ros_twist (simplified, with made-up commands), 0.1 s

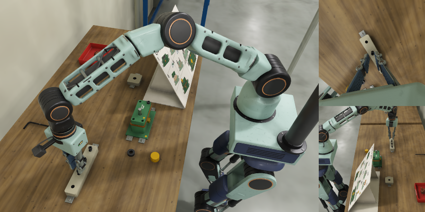R 580 327 81, 1 1 -100, 97 -26 1, 21. Base. Camera 254 703 822, 12 -68 -72, -98 -21 3

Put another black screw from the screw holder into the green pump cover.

twist: {linear: {x: 0.005, y: 0.000, z: -0.066}, angular: {x: 0.00, y: 0.00, z: 0.00}}
gripper: {position: 0.021}
cmd_vel: {linear: {x: 0.000, y: 0.000}, angular: {z: 0.00}}
